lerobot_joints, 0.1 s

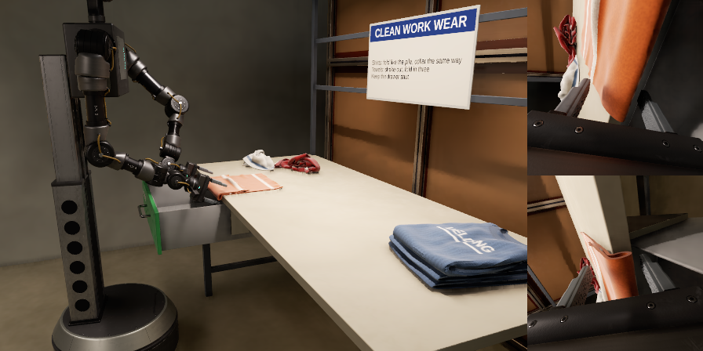R joints -8 0 -16 76 7 -2 -90, 504 -149 823, 90 15 -40, -40 -7 -91, 72. L joints 50 -2 -146 73 1 -92 59, 464 98 822, 90 15 -41, -40 -6 -91, 72. Torso joints 942. Base. Camera 348 -1890 1340, 19 95 -24, 98 -20 -1
{"right_j1.pos": -7.6, "right_j2.pos": 0.0, "right_j3.pos": -15.9, "right_j4.pos": 75.9, "right_j5.pos": 6.6, "right_j6.pos": -2.4, "right_j7.pos": -90.1, "right_grip.pos": 65, "left_j1.pos": 49.8, "left_j2.pos": -1.8, "left_j3.pos": -146.3, "left_j4.pos": 72.7, "left_j5.pos": 1.4, "left_j6.pos": -91.7, "left_j7.pos": 59.4, "left_grip.pos": 66, "t1.pos": 942.1, "forward.pos": 0.0, "left.pos": 0.0, "turn_left.pos": 0.0}

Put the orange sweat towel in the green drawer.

{"right_j1.pos": -7.5, "right_j2.pos": -0.2, "right_j3.pos": -15.9, "right_j4.pos": 76.1, "right_j5.pos": 6.7, "right_j6.pos": -2.6, "right_j7.pos": -90.2, "right_grip.pos": 65, "left_j1.pos": 49.9, "left_j2.pos": -1.8, "left_j3.pos": -146.2, "left_j4.pos": 72.5, "left_j5.pos": 1.4, "left_j6.pos": -91.3, "left_j7.pos": 59.3, "left_grip.pos": 66, "t1.pos": 942.1, "forward.pos": 0.1, "left.pos": 0.0, "turn_left.pos": 0.0}
